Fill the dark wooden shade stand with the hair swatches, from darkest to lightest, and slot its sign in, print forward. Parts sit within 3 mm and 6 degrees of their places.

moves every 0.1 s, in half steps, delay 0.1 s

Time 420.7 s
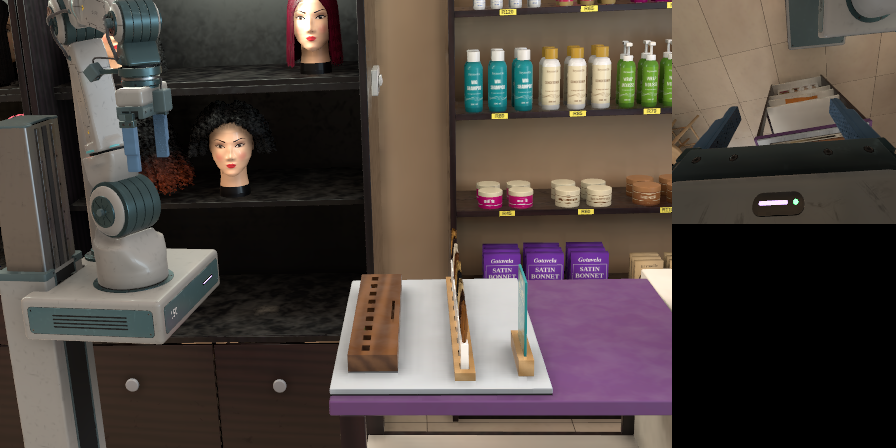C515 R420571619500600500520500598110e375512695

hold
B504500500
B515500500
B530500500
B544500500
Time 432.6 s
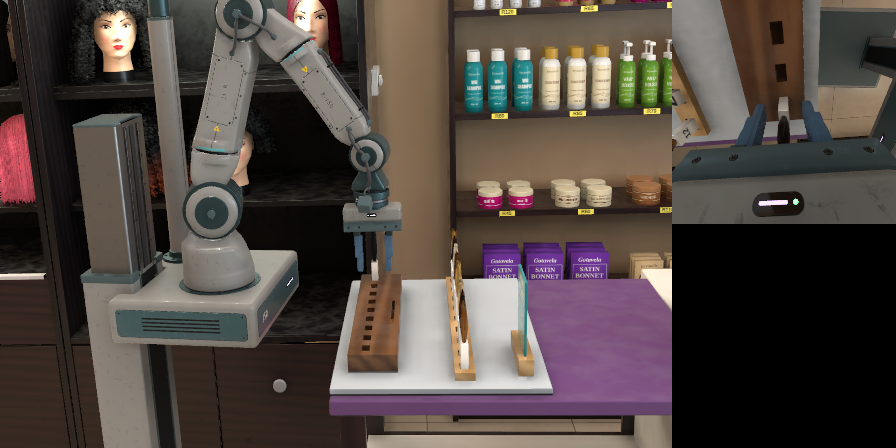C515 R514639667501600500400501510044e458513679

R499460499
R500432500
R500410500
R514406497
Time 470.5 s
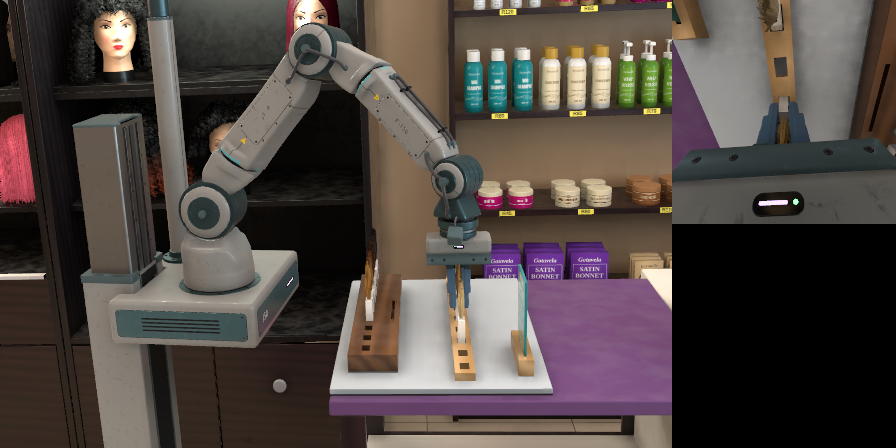C515 R550643621501600499401501510011e493532664

R499464501
R489450497
R471450492
R451462479e463476504
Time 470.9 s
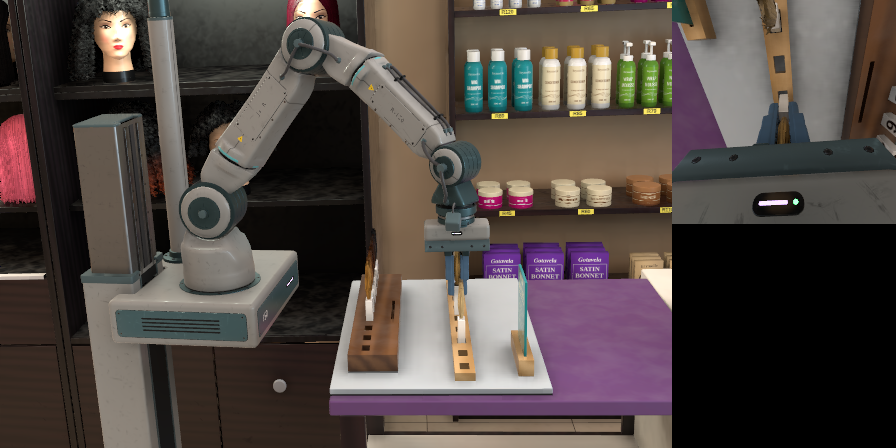C515 R549635621501600499400501510011e490529665

R437474462
R426486453
R422494446
R421500450
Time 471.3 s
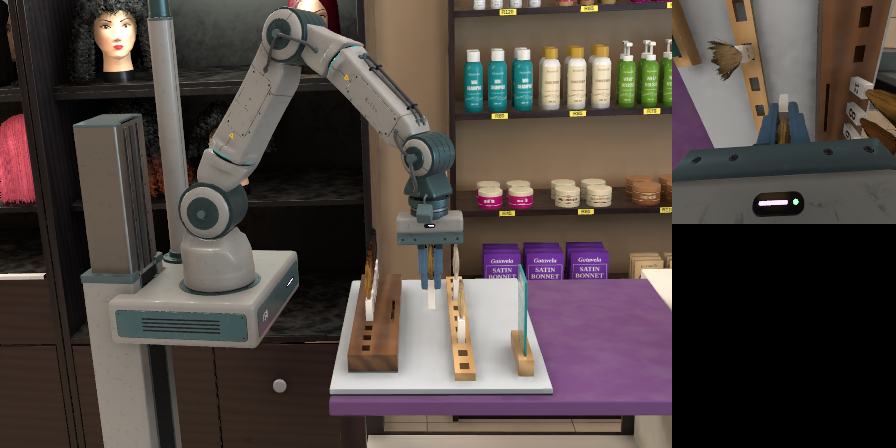C515 R535630613501600499400501510011e481524664

R417502460
R416506473
R419506481
R432508491
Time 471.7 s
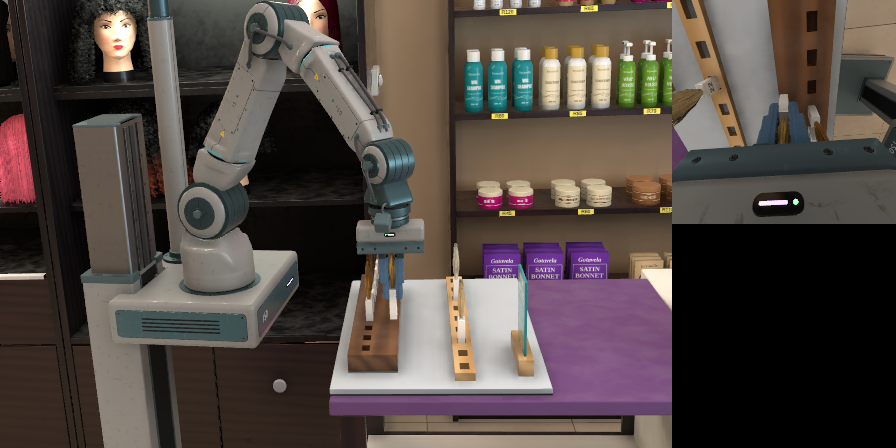C515 R518631605501600499401501510011e474521661

R450510497
R472508501
R489504500
hold
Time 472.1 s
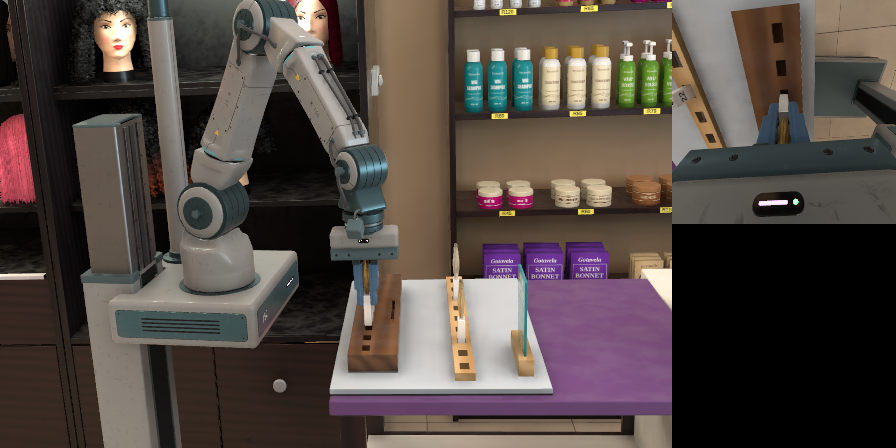C515 R509633604501600499400501510011e468519661

R500500500
hold
R500500497
R501500496
R501500496
R503502497
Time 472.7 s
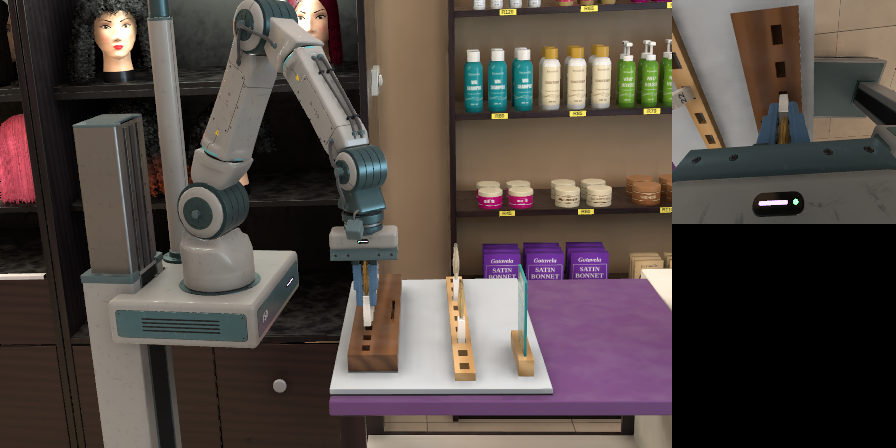C515 R509633604501600499401501510011e469519660

R501508499
R500514500
R500518500
R500520500
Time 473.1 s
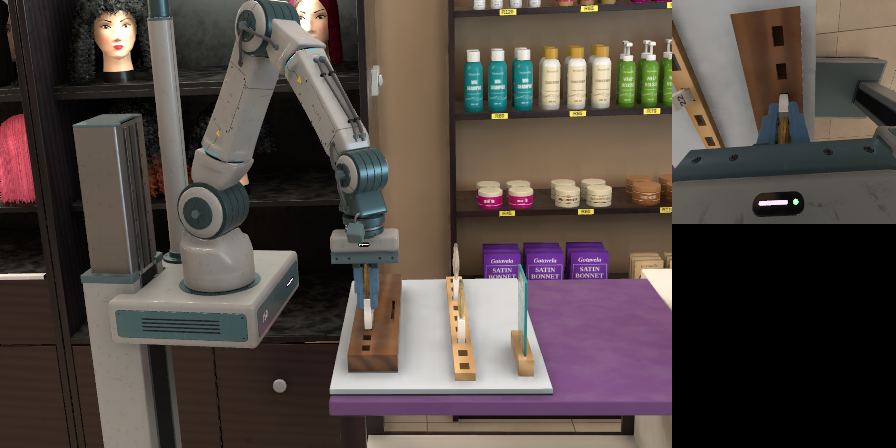C515 R509635603501600499401501510011e470520660

R500520500
R500516500
R500510500
hold
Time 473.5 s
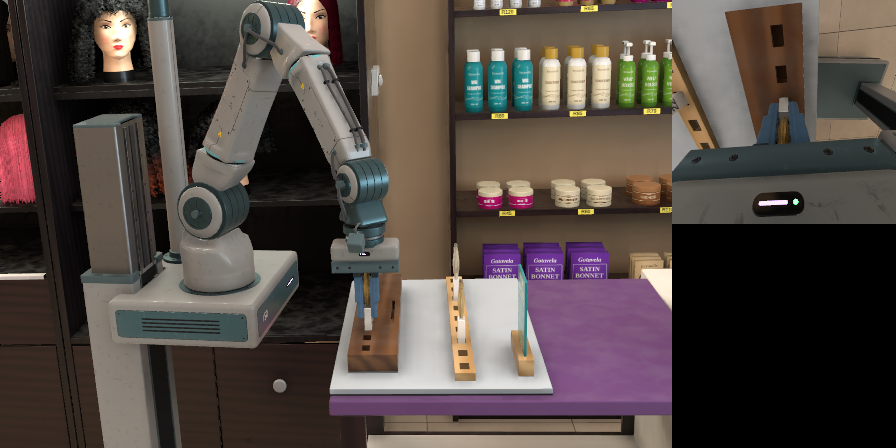C515 R509639603501600499401501510011e472521658

R500502500
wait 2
R500502500501500499533
hold
R500502500500500500500
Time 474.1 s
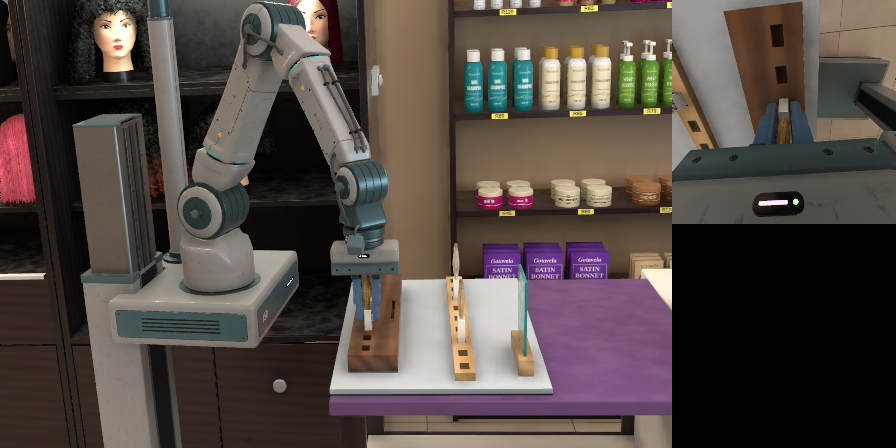C515 R509639603501600499401501510031e472521658

hold
R500484500e499496510
R500460500
R500432500
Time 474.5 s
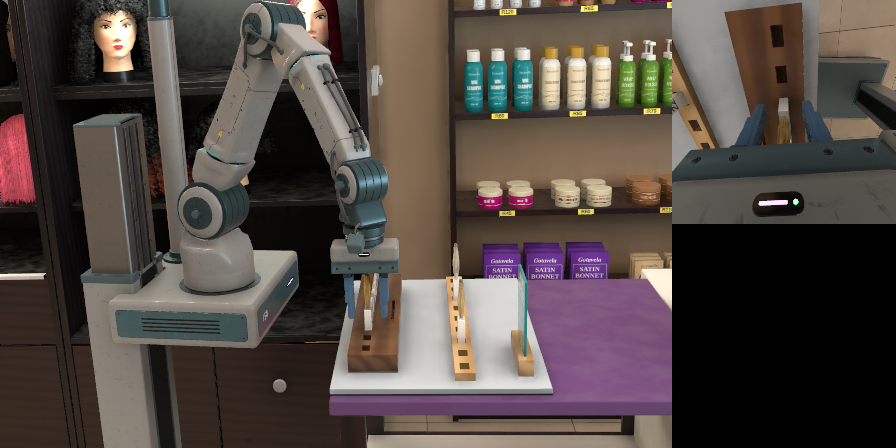C515 R509637603501600499401501510044e472521658

R499410501
R514406497
R538418492
R568446487
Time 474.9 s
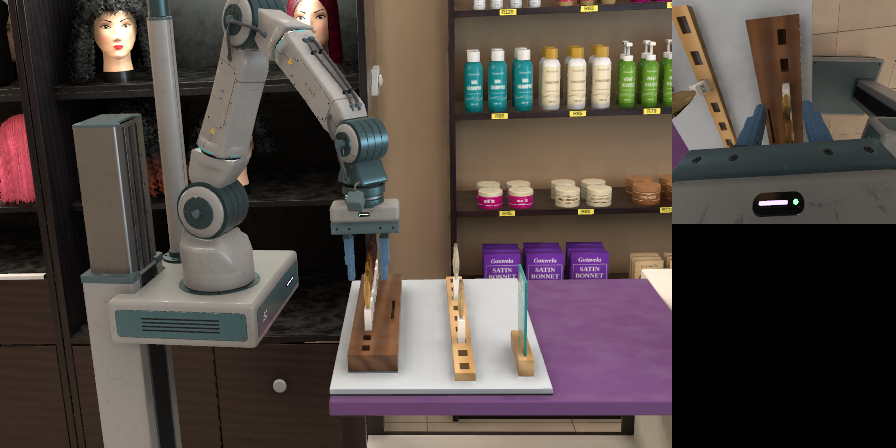C515 R511619603501600499401502510044e464517664

R589476482
R601500480
R604512480
R600524482e581546478
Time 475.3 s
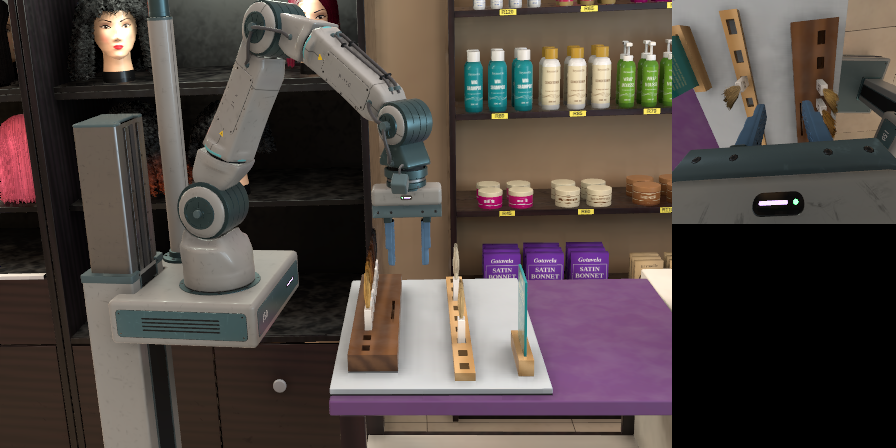C515 R530615600501600499400501510044e473520661

R594536482
R576558486
R541582492
R514590497
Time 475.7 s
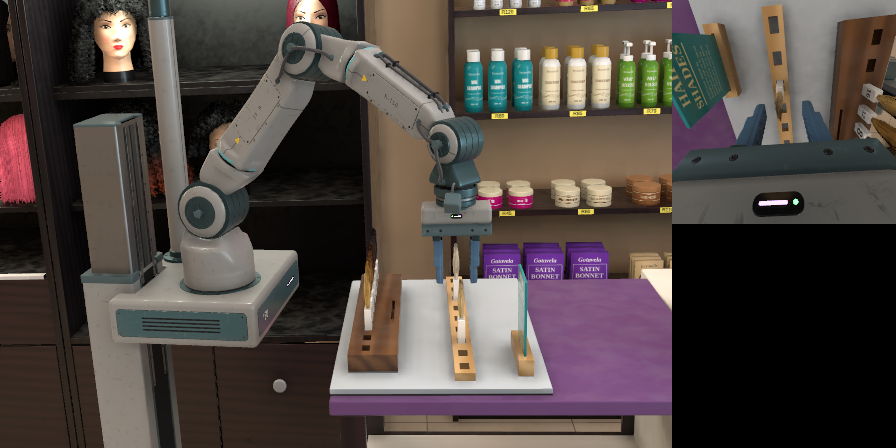C515 R547624597500600500400500510044e489531656

R503584500
R500566500
R499544499
R499524499
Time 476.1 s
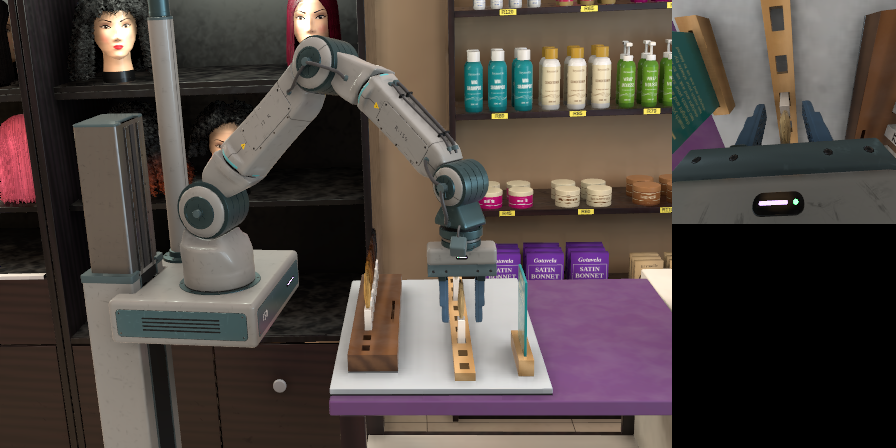C515 R548640596501600499400501510044e495537652

hold
hold
hold
hold
hold
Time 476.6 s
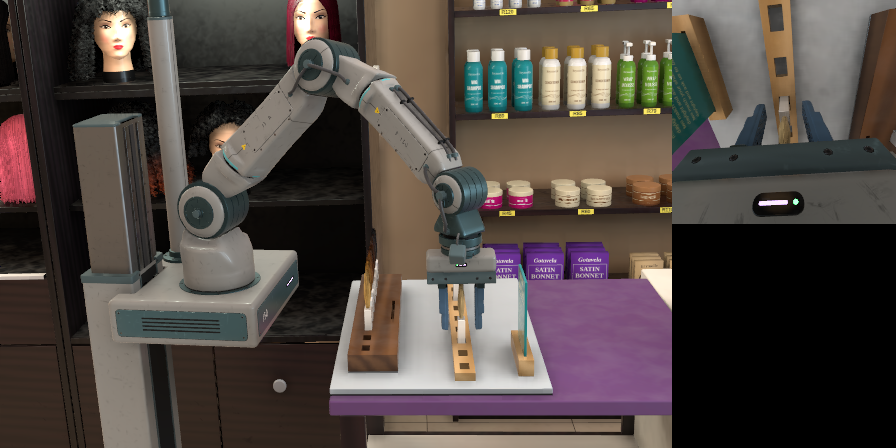C515 R548642596501600499401501510044e496538651

R500500500500500500460
R500500500500500500460
R500500500500500500460
R500500500500500500486
hold
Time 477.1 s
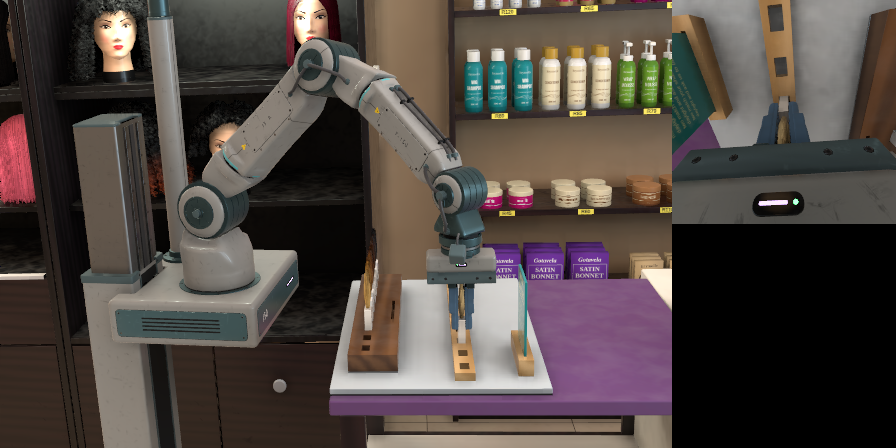C515 R548642596501600499401501510011e496538651

hold
R499488501
R499466501
R486450500
R465452502e469470518
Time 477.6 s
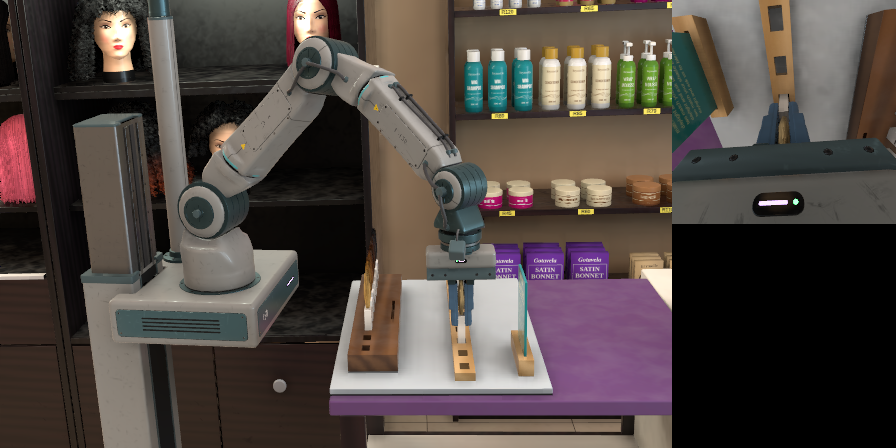C515 R548639596501600499401501510011e494536652

R436464500
R416476498
R401484492
R396494487
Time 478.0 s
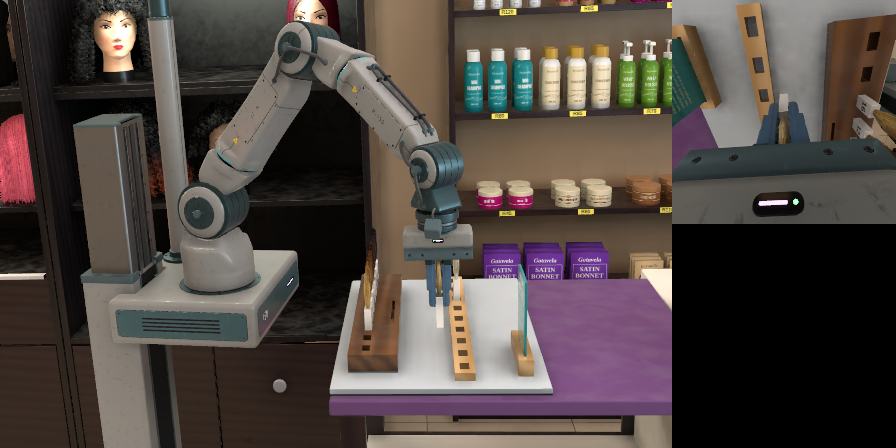C515 R536631596502600499401502510011e486529655

R402500487
R409506491
R425510495
R446514499
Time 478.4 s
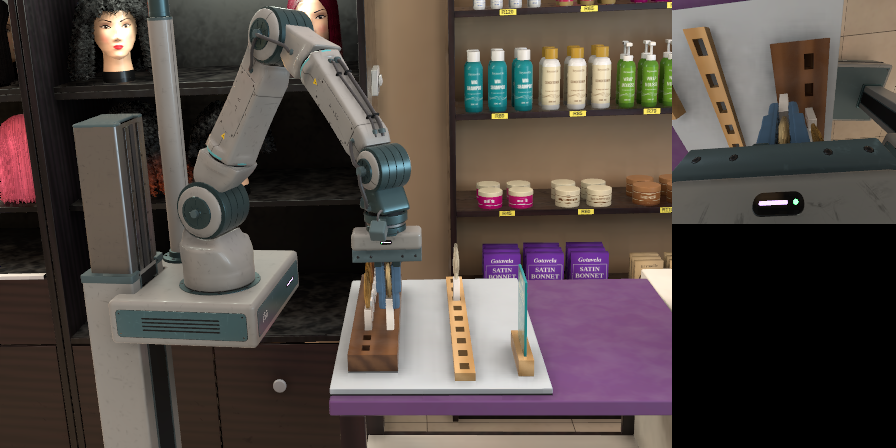C515 R516631594501600499401502510011e474523655

R469510501
hold
R497500500
hold
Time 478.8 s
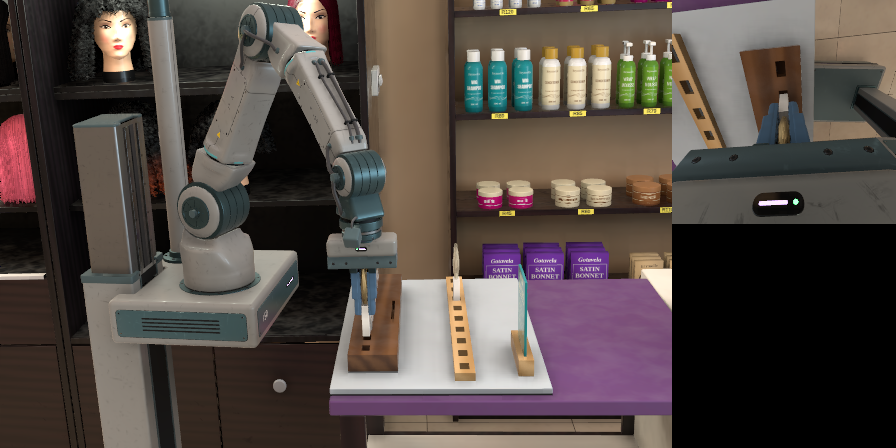C515 R508633594501600499401501510011e471521655

hold
R501502499
R503506497
R503510497e513506498
R501514499
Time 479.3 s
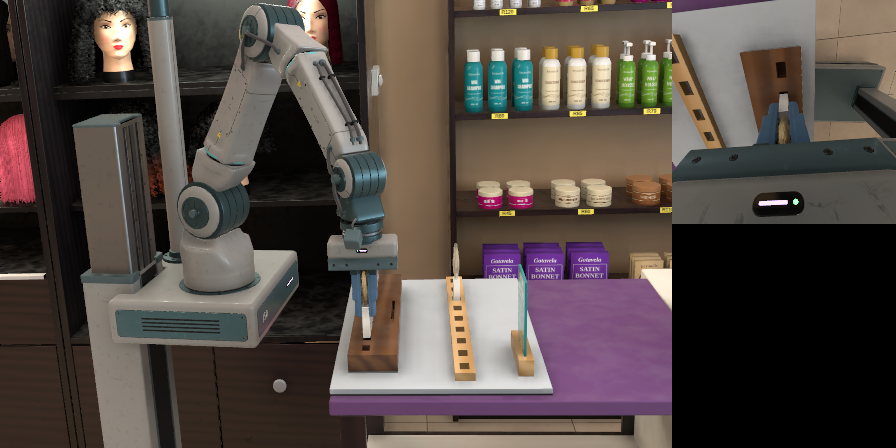C515 R508634593501600499401501510011e472522654

R500520500
R500524500
R500520500
R500514500
